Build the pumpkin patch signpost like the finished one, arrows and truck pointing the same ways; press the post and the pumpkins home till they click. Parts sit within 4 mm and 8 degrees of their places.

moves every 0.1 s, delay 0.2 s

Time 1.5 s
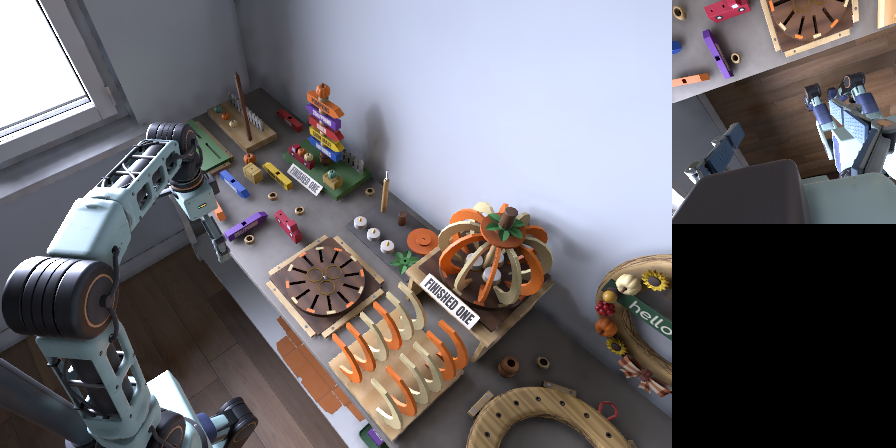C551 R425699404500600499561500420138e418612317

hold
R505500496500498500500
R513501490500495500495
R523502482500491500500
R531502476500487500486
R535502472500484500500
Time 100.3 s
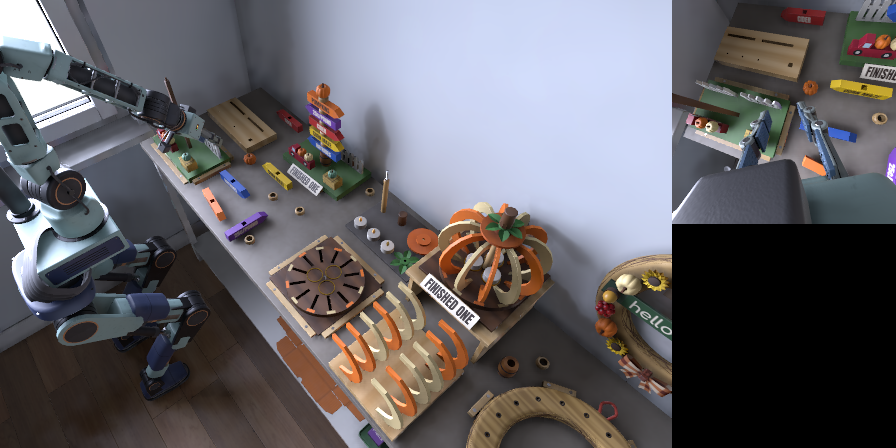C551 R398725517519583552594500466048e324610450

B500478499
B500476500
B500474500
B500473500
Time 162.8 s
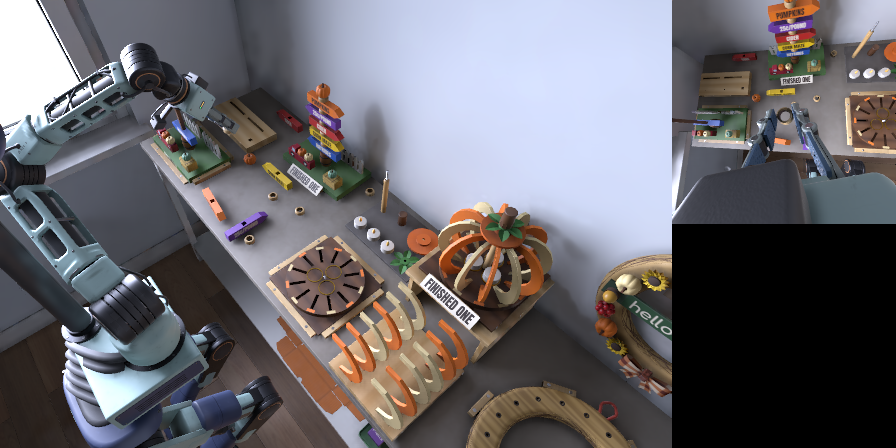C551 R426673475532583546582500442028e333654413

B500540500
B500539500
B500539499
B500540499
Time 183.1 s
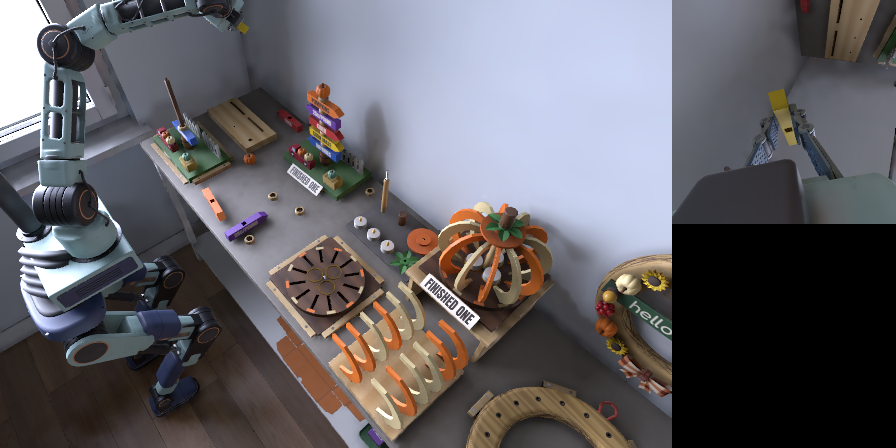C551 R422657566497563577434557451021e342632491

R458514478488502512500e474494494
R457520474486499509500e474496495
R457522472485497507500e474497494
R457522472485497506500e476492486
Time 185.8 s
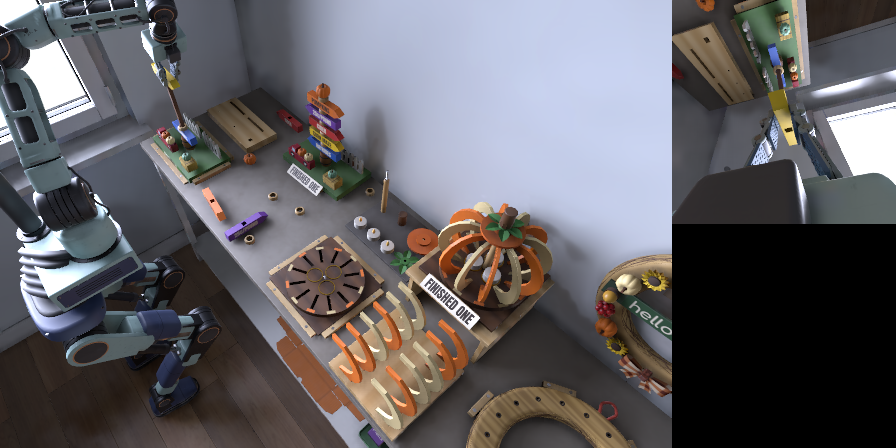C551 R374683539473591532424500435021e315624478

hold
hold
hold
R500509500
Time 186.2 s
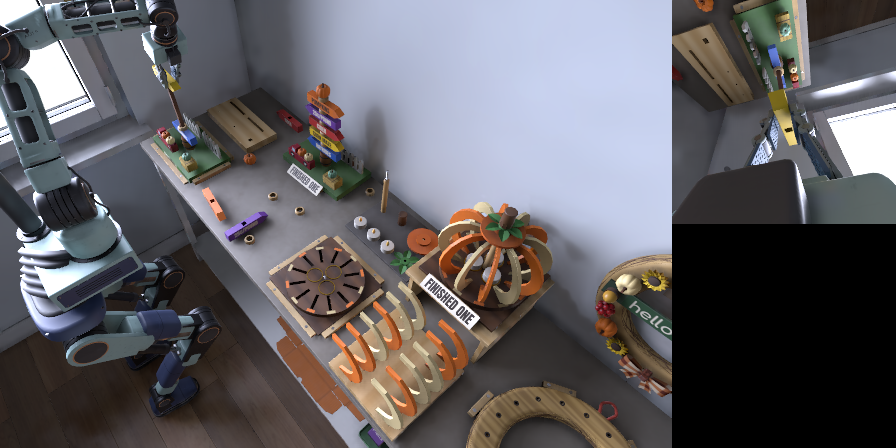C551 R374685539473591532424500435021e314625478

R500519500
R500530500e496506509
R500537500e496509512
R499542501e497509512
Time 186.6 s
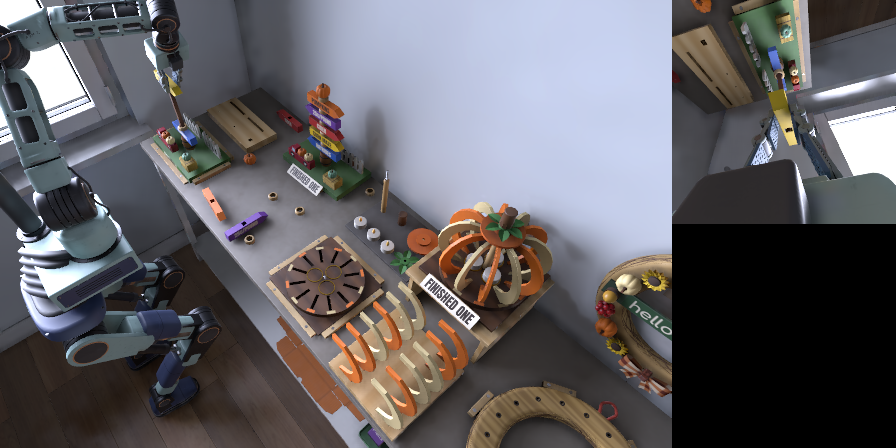C551 R374690539472591532424500435021e314625479

R499542500e499509512
R499542501e500510513
R500541501e501511513
R499537501e501510513
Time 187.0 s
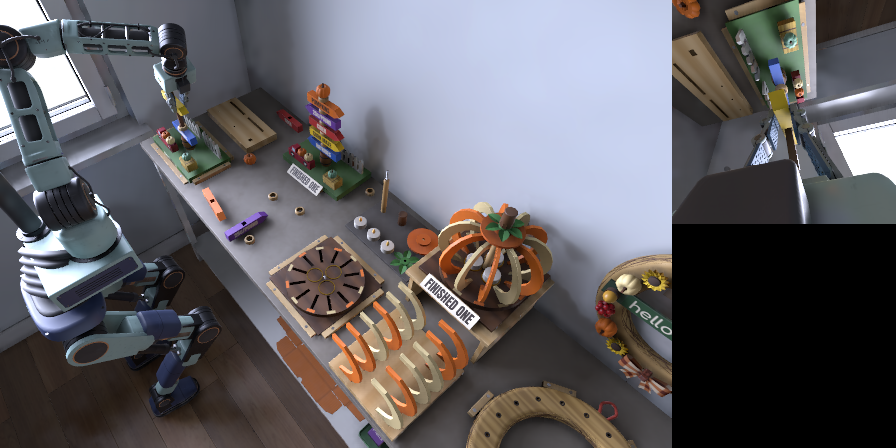C551 R374709538472591532424500435021e313629484

R499532501e501509511
R499522501e501507508
R499514501e501505505
R499506501e500502502
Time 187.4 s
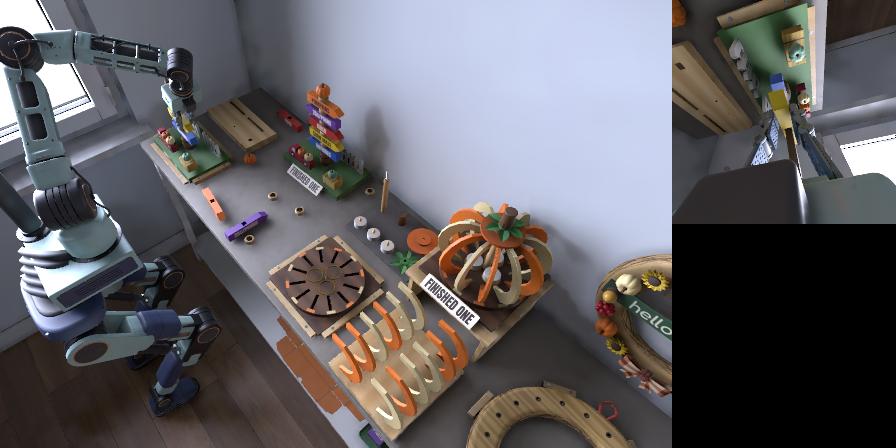C551 R374724538472591532424500435021e314633490

Re500501501
hold
hold
R500500500500500500500
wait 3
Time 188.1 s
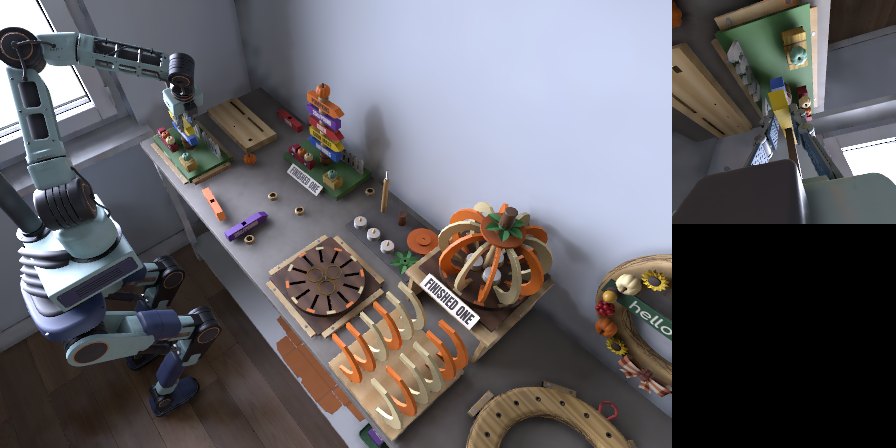C551 R374726538472590533424500435021e314634491

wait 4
R500500500500500500511
hold
hold
hold
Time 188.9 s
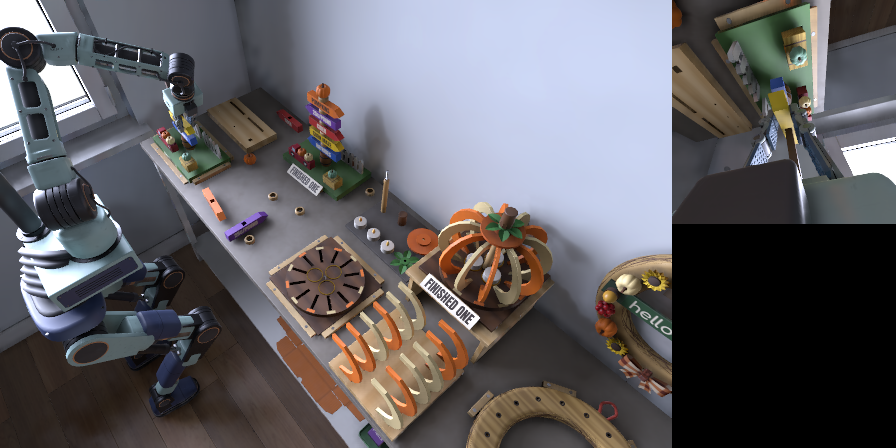C551 R374726538472590532424500435028e314634491

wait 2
R503492497
R506482493
R512472487
R518469482e511489490
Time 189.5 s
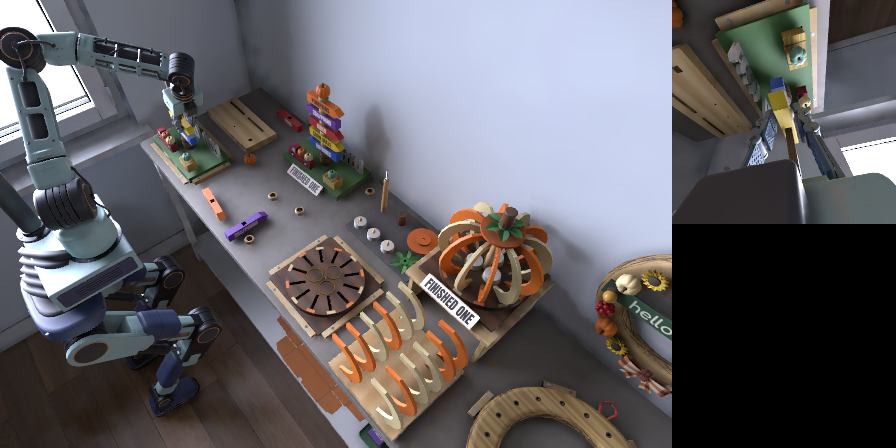C551 R375725538472590532424500435032e315634490

R529484476501500501500e523494498
R537505473503500502500e536500506
R541516472503500503500e543504510
R541518472503500502503e545507510
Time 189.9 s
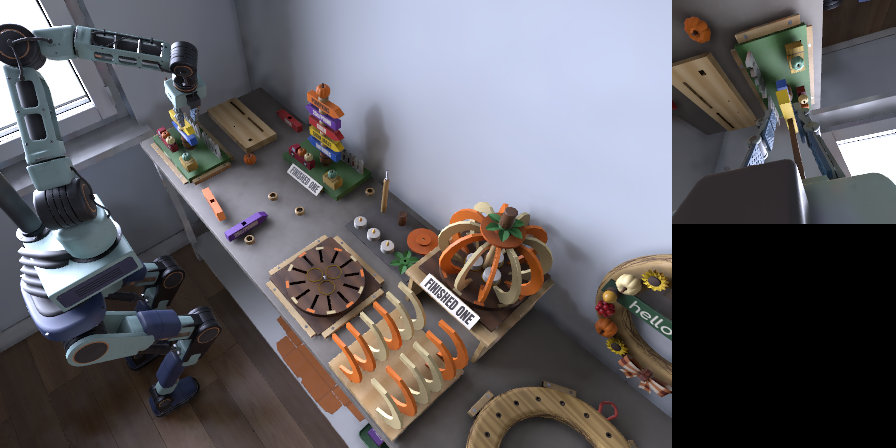C551 R383714530472590533424500435032e320629487

R541519472502500501500e546510509
R541519472502500501504e547513507
R541518472503500502500e549516505
R542518472503500502500e550518503
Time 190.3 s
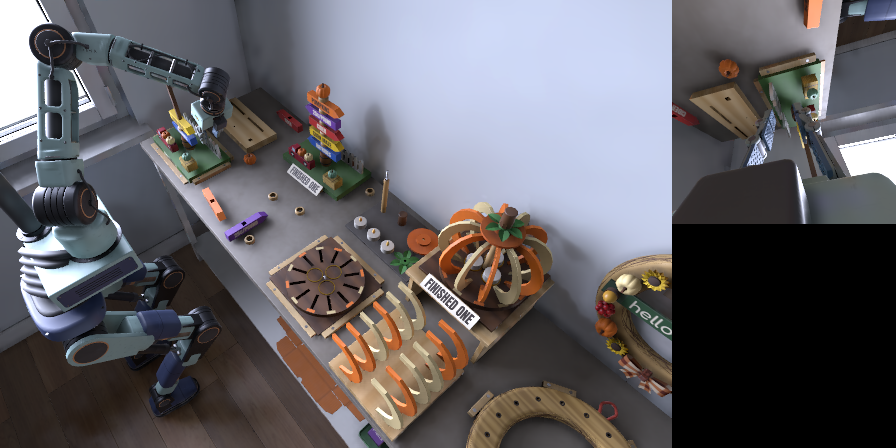C551 R401722518468587537424500435035e340632491

R542518471502501501500e550519499
R540518472502501501503e548520496
R541518471503501501500e549523492
R540518472503500501500e547524488
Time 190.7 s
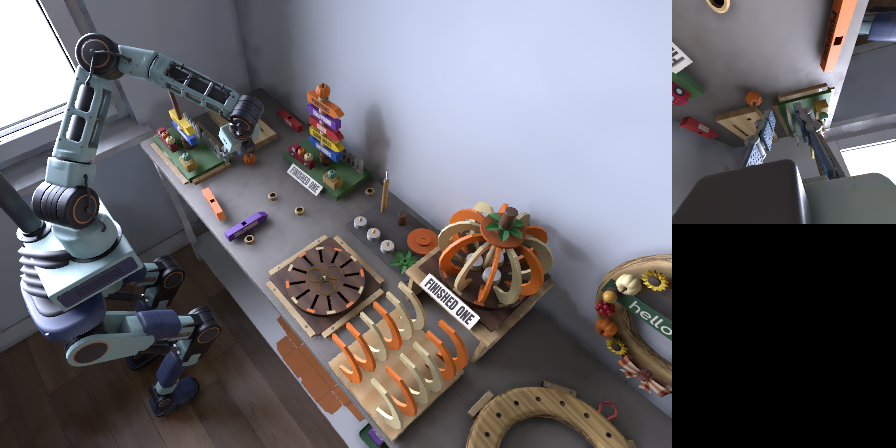C551 R419730505465585540424500435036e362640492

R540518472502500501500e547526484
R540517473502501502500e545523477
R538516474502501501500e542520472
R535515476502501501503e536515468
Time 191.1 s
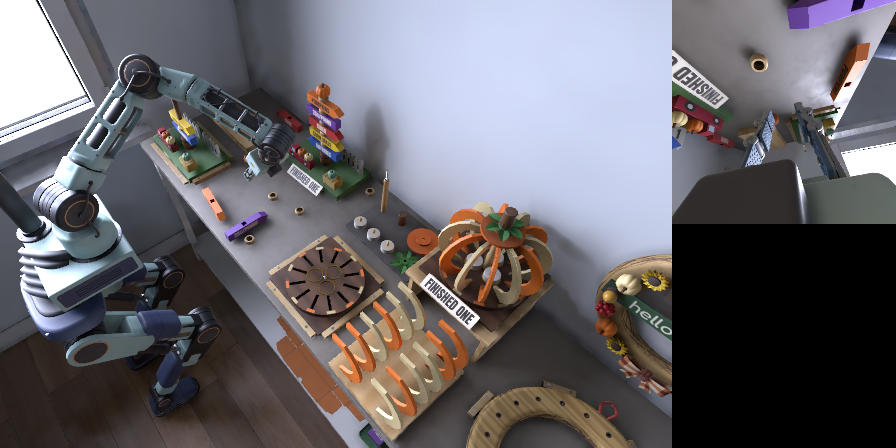C551 R437738493462582544424500435039e384651487

R527512482502501500500e527512474
R518508487
R508503494501500499500
hold
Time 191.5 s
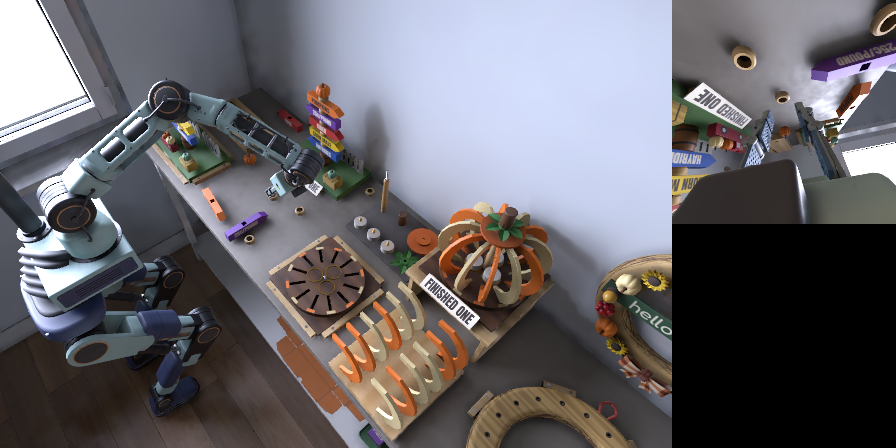C551 R452745483460579547424499435042e401659474

hold
hold
hold
R493504508
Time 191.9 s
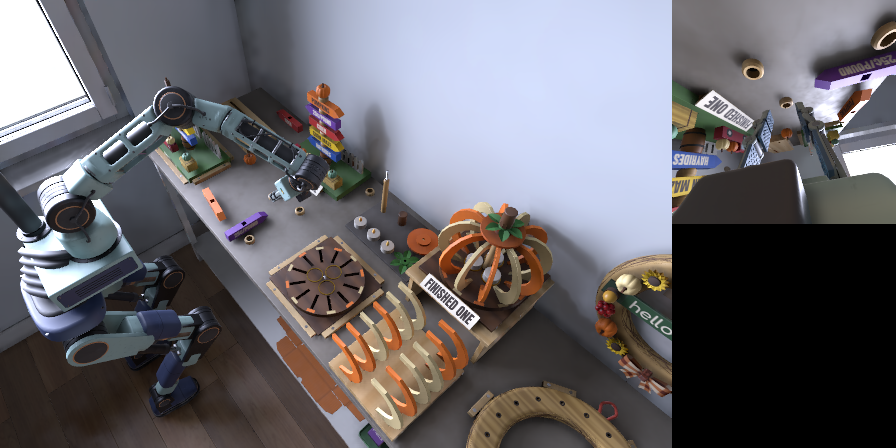C551 R454746481460579547424501435042e402661472

R485508515499500501500
R482513518
R484518516500501500500
R489520511
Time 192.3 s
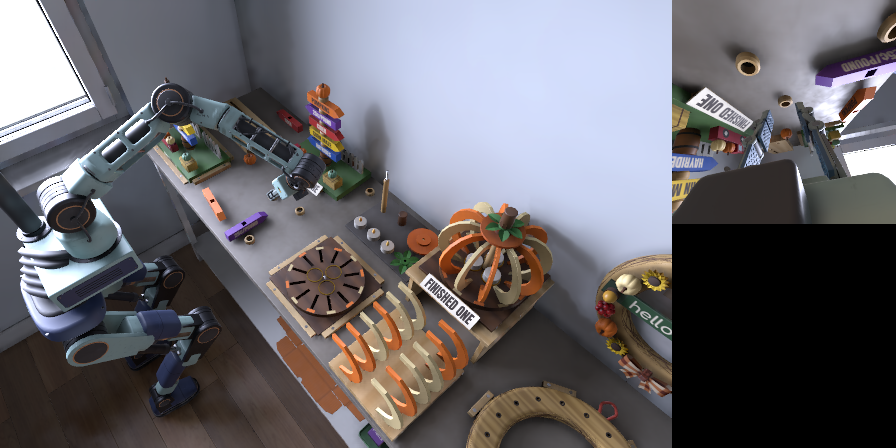C551 R451748484460579547424500435042e400660475

R495517506
R499510502
hold
hold
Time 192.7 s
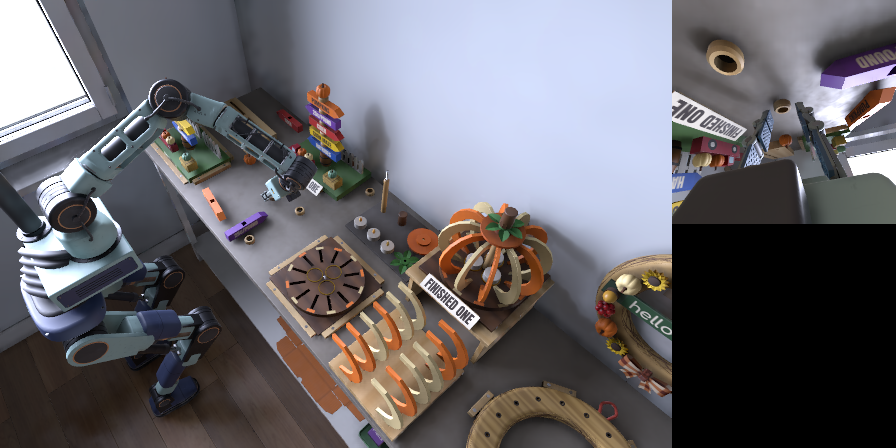C551 R446755489461579547423500436042e398660479

R501499500500500500474
hold
hold
hold
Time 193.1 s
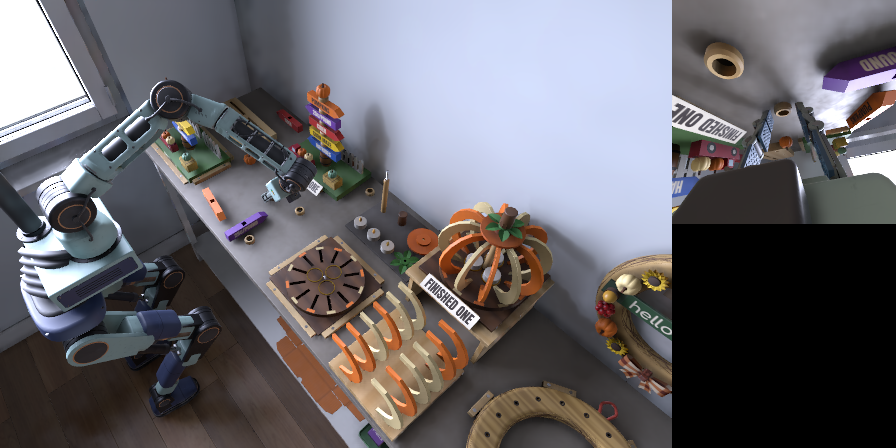C551 R446756489461579547423500436040e398661479

hold
hold
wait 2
R499490500e497497502
R498479501
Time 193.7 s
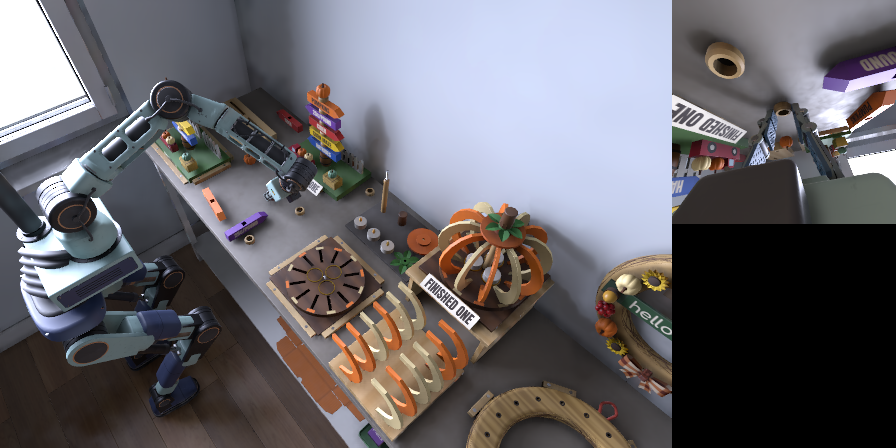C551 R446756489461579547423500436028e398661479

R491469506
R483465512
R475463517e470472509
R470465520
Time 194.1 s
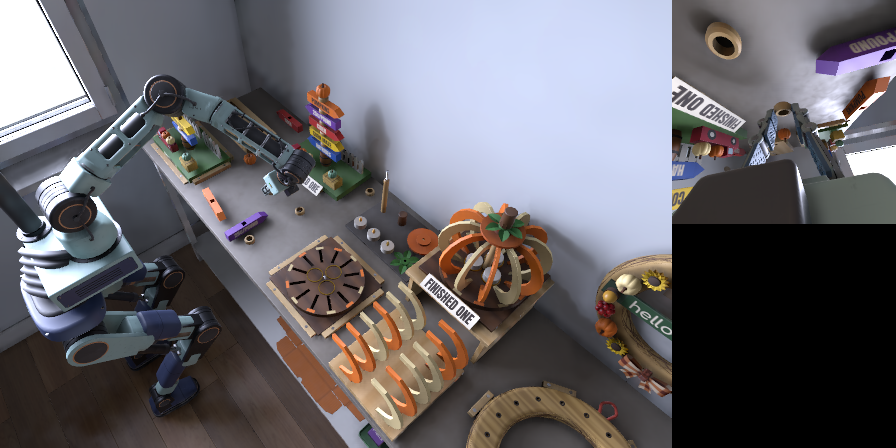C551 R444748490461579548423500436028e395656479

R468465523500499501500
R469466522
R470467522
R470466521e465477498
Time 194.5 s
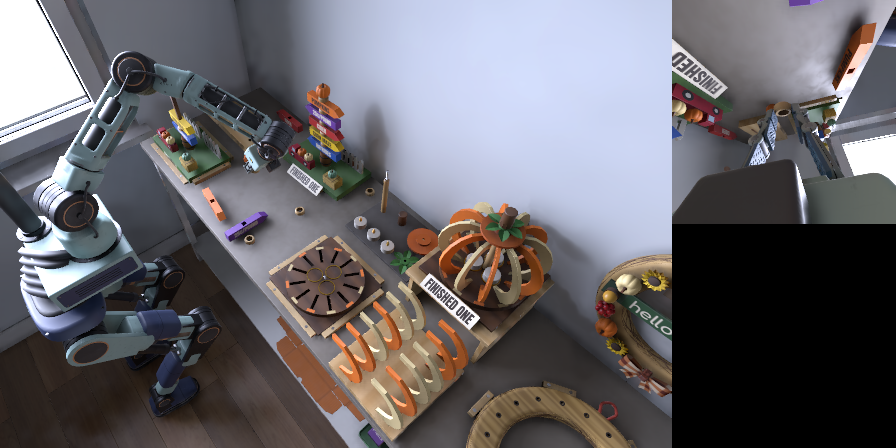C551 R432732499461579547423500436028e379642482

R468466522e464479497
R467467523
R467468523500499501500
R468468524
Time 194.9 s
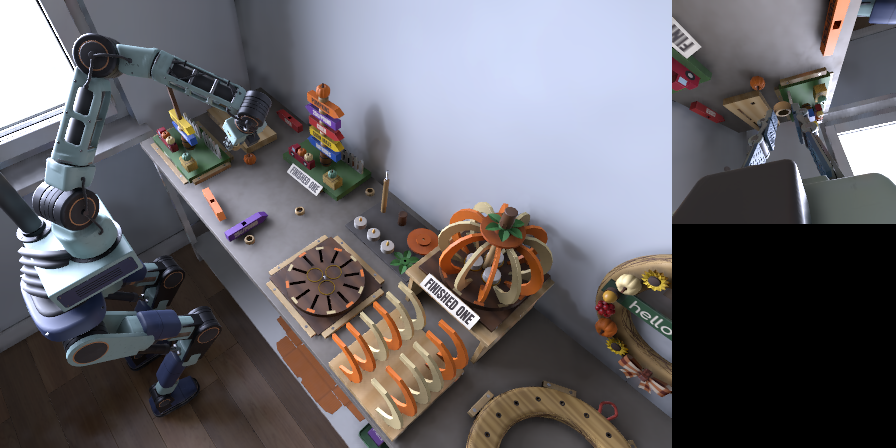C551 R418717509461579547423500436028e363631481

R467470523
R467470523500500501500e470485484
R466470524e472487483
R465472525e475488481
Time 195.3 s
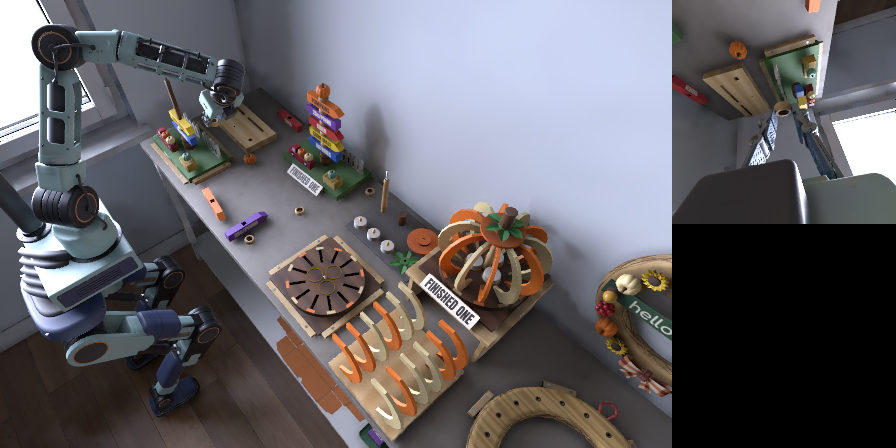C551 R404703519461579547423500436028e348622474

R465473525
R465474525
R465474525
R465474525
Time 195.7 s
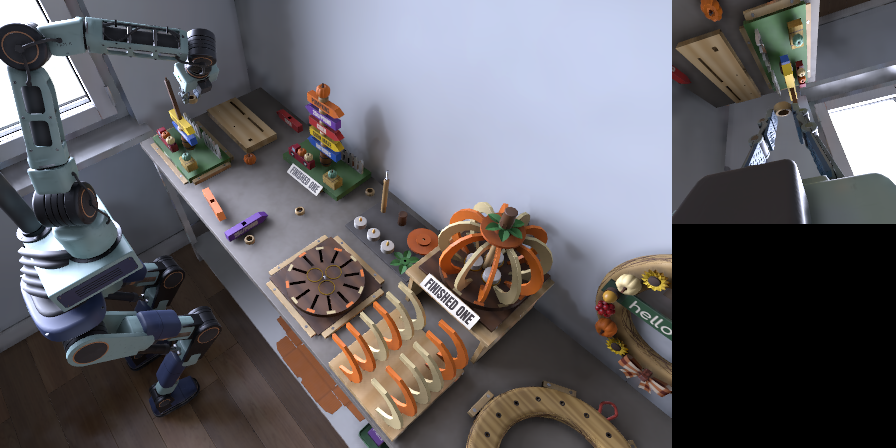C551 R388690530461579547423500436028e336616465

R468480523500500501500e490497490
R473489520e491499497
R484503512
R495512503
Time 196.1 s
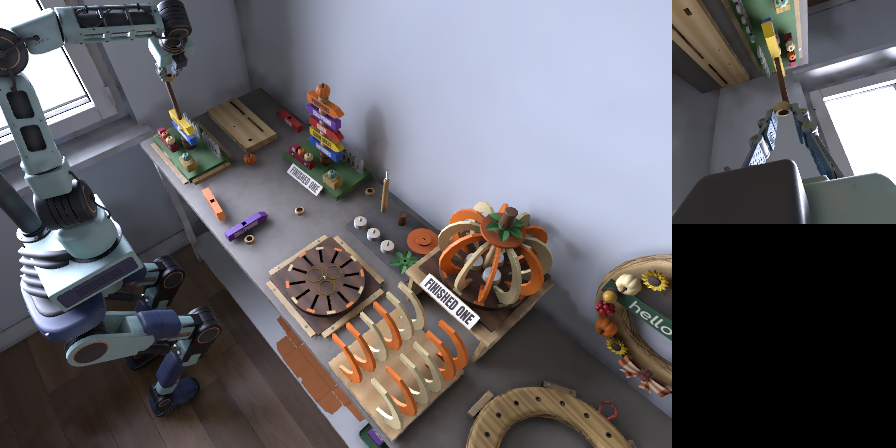C551 R373679541461579547423500436028e330613457

R500512500
R501507500
R501505500
R500505500
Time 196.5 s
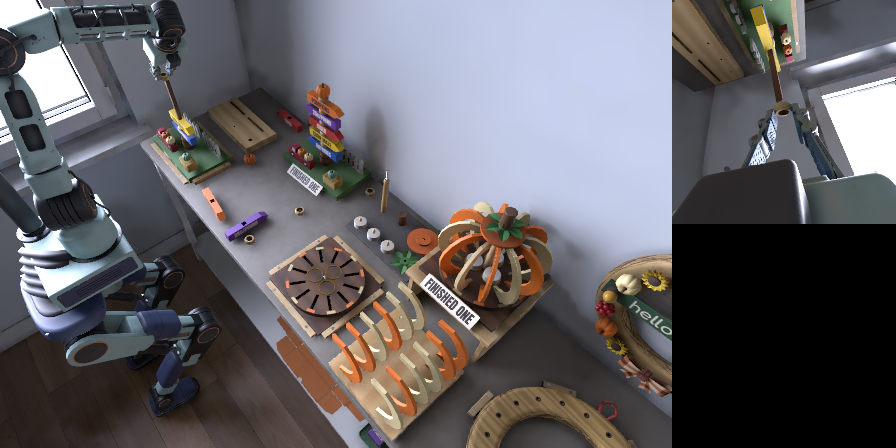C551 R369682544460579547423499436028e329613457

R500505500
R500505500
hold
hold
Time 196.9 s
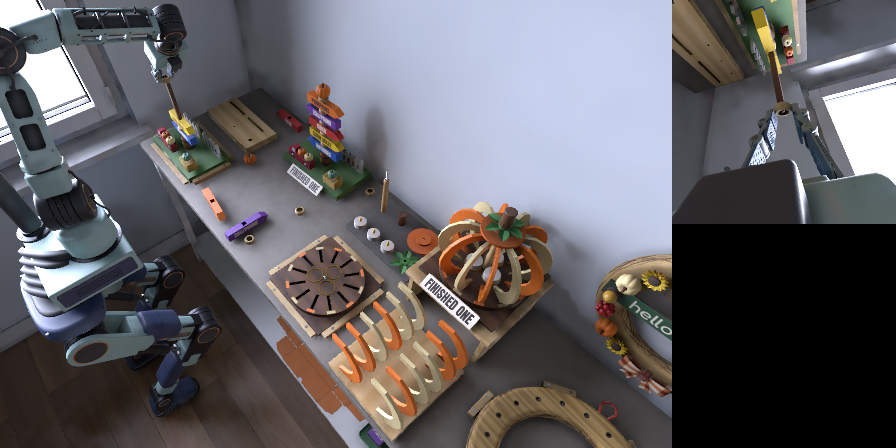C551 R369685544460579547423500436028e329614458

hold
R500510500
R500521500
R500532500
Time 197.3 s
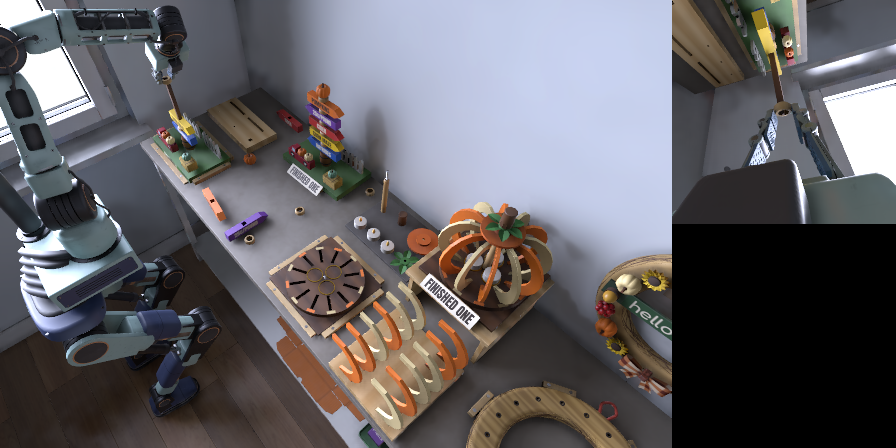C551 R369685544460579547423500436028e329614458

R499538500e498507519
R499543501500500500500e498509523
R499544501e500511524
R499541500e501511522
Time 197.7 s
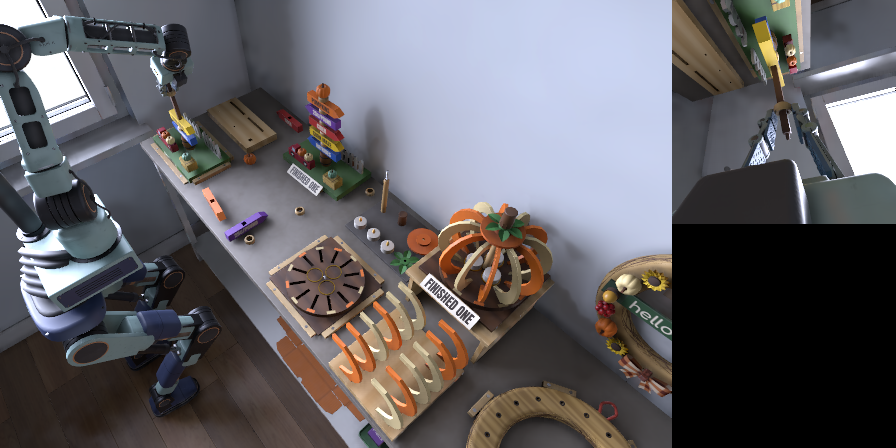C551 R369698544460579547423499436028e328616464

R499534500e502510519
R499525500e502507514
R499517500e501505510
R499508500
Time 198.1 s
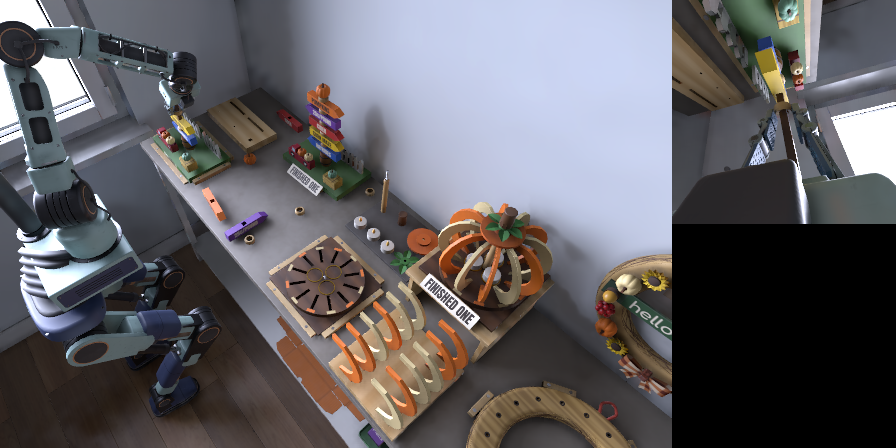C551 R369716544460579547423499436028e329620473

R499504500500500500500
hold
hold
R500500501500500500500
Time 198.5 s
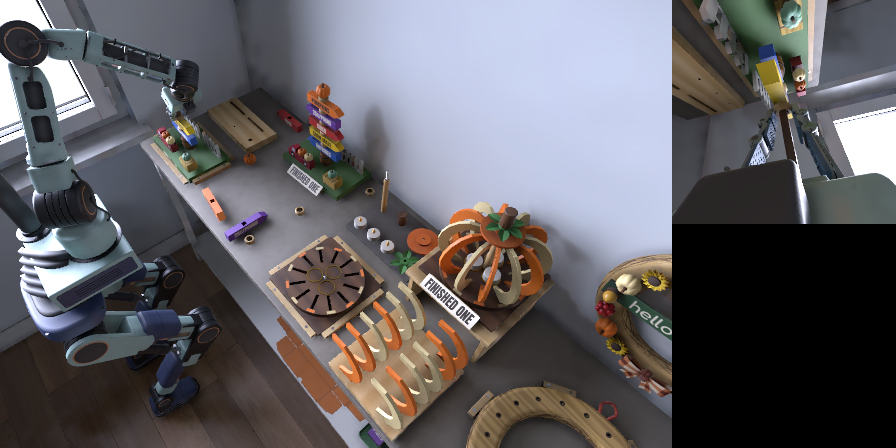C551 R369720544460578548423500436028e329621476

hold
hold
hold
R500500500
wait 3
R500500500500500500511
hold
hold
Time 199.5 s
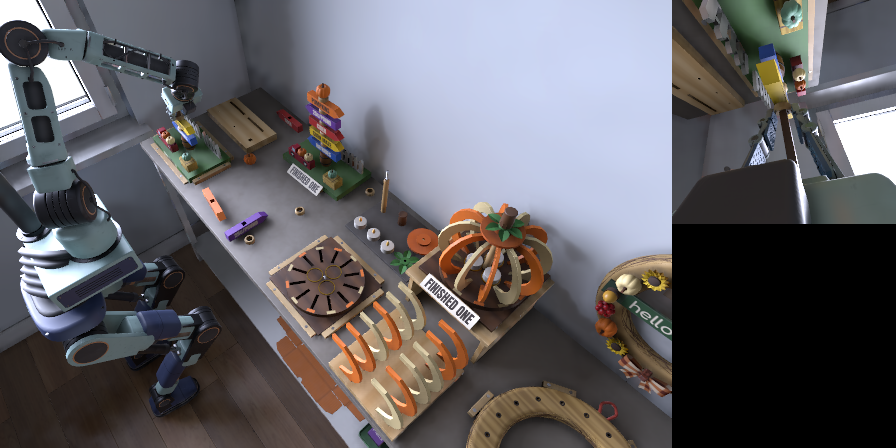C551 R369719544460578548423500436027e329621475

hold
hold
hold
R504494495499500500500
R508486490
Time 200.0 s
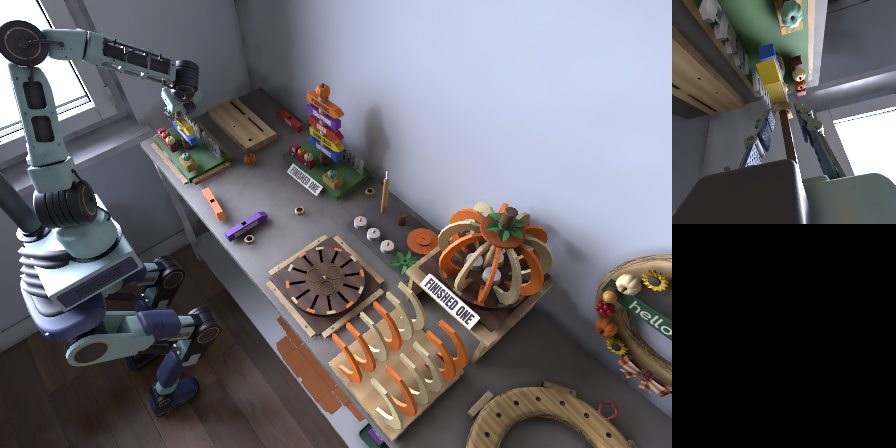C551 R369719544460578548423500436039e329621475

R515477484
R523474482499500499500
R536488489499500497500
R545508499498500495500e516516529
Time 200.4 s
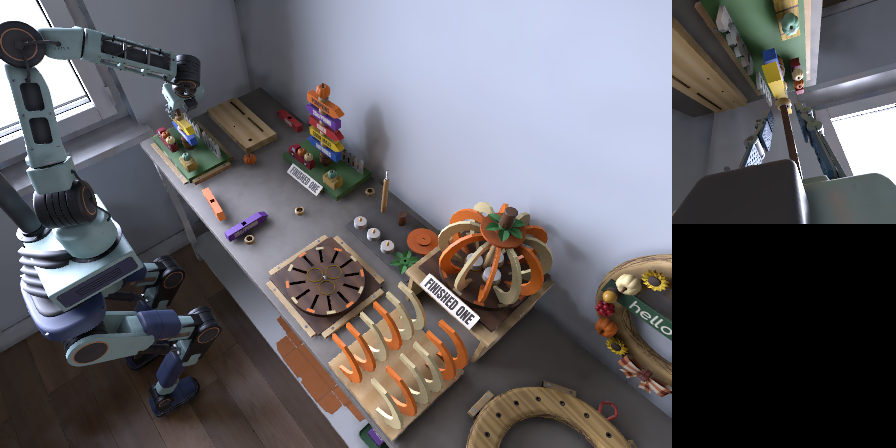C551 R374712539460579547423500436039e331619471

R548520504497500494500e519522537
R549521505497501493500e522523533
R547520507497501493500e522523527
R547521510498501493500e523524525
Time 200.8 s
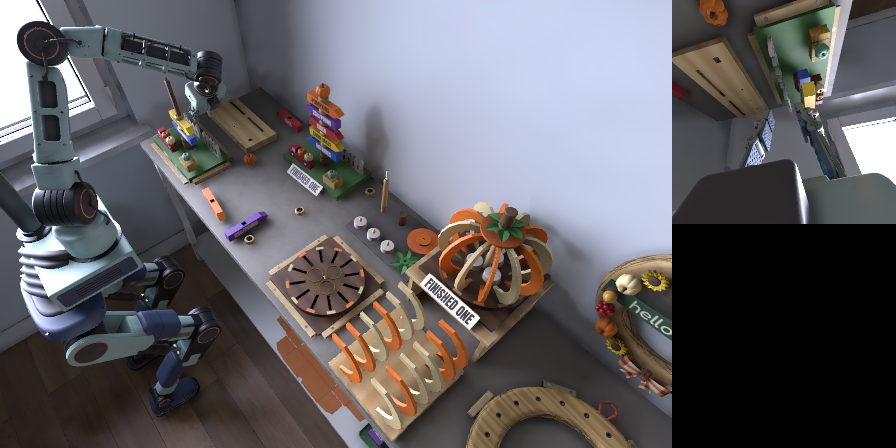C551 R394715538467583544423503436039e338624480

R545521514498501493500e523525524
R544520517498501492497e522526522
R542521521497501492500
R542521524497501492500
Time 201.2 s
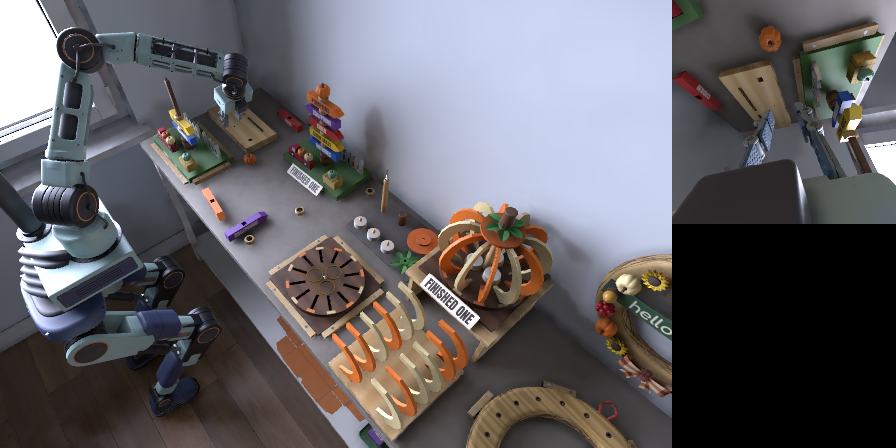C551 R414724543475588540424508436039e349635492

R540521527498501492500
R539521530499501492500
R537520531499501493500e522535513
R537519532498502492500
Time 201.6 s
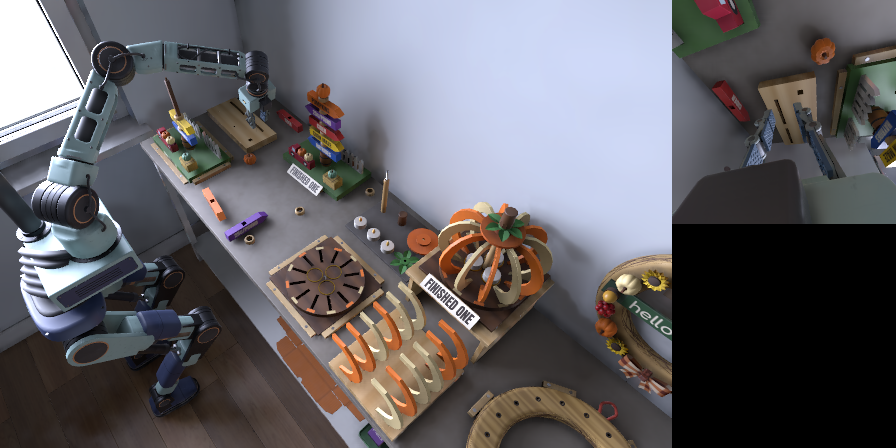C551 R432734553485592536425513436036e360648500

R534519532498502493500
R530516530499501493500
R523512523500501495500
R514507517500501496500
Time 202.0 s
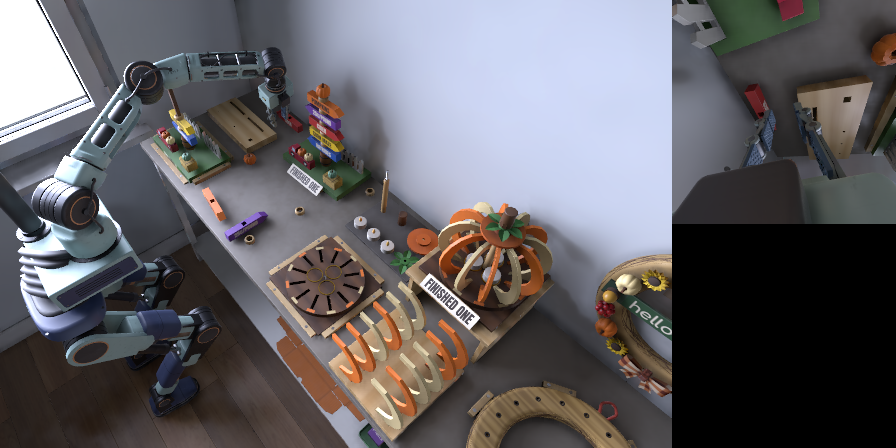C551 R447743567494594532425517436036e372665504

R507502509
R502500504
R501499501
hold
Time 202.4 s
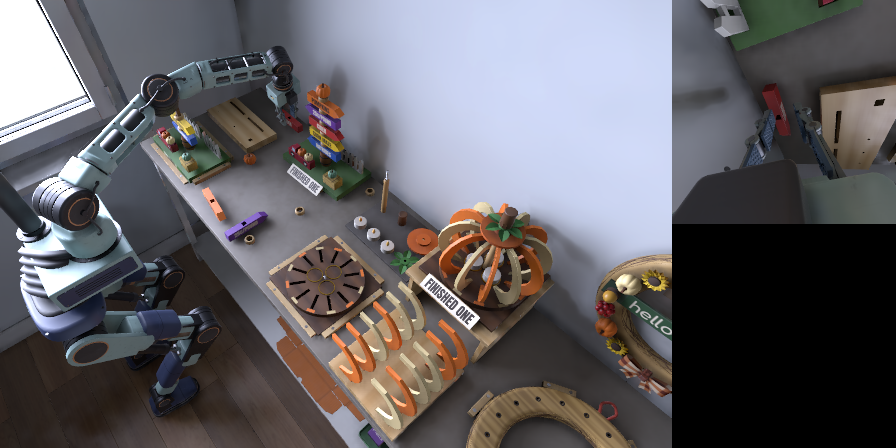C551 R452746572498595531426519436036e379674504

hold
hold
R502503508
R505506515501500500500
R506514515
